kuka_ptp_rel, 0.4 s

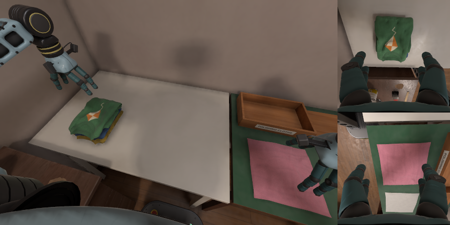R joints 119 90 -114 132 93 -93 44, 345 -326 191, 0 0 -100, 100 -2 0, 112, tips 19 -66 131, 19 66 131, -19 66 131, -19 -66 131. L joints 97 82 -85 94 92 -102 103, 434 466 241, -1 -1 -100, 1 -100 1, 112, tips 19 67 131, 19 -66 131, -19 -66 131, -19 66 131. Torso joints 680. Base. Head 14 52. Camera 126 19 594, 60 15 -78, 25 -97 0

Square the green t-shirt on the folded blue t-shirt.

END
